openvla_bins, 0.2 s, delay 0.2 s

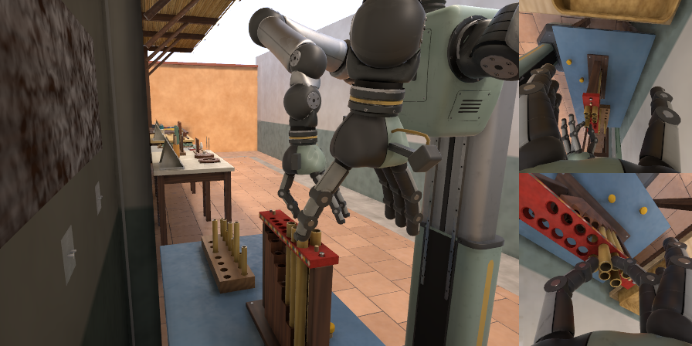R 98 83 733, 4 99 16, 90 3 -43, 15, tips 0 -18 144, 23 82 143, 0 15 147, -23 82 143. L 127 65 447, -4 93 35, -95 7 -30, 126, tips 0 76 145, 23 -74 147, 0 -74 147, -23 -74 147. Base. Camera 567, 0 -98 -20

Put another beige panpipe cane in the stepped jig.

128 128 128 128 128 128 0 128 128 128 128 128 128 128 128 128 128 128 128 128 128 128 128 128 128 255 128 128 128 128 128 128 128 128 128 128 128 128 128 128 128
